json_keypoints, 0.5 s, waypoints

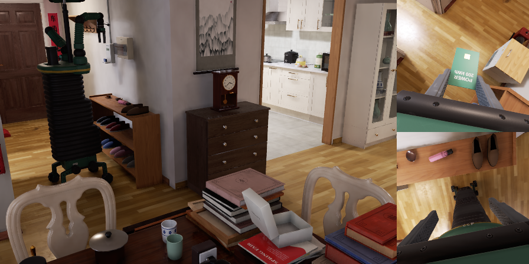R 381 -10 1517, 0 0 -100, 0 -100 0, 110. L 151 673 1216, -15 41 -90, 94 34 0, 53. Base. Camera -1264 -3891 1781, 57 77 -30, 80 -60 -1
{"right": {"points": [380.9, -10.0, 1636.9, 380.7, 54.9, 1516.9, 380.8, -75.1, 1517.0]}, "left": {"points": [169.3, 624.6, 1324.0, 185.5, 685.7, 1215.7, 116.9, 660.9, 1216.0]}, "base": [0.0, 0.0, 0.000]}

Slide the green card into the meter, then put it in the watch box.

{"right": {"points": [380.9, -10.3, 1636.9, 380.7, 54.6, 1516.8, 380.8, -75.4, 1517.0]}, "left": {"points": [169.3, 624.5, 1324.2, 181.0, 683.8, 1215.8, 121.5, 662.3, 1216.2]}, "base": [-28.1, -118.2, 0.014]}
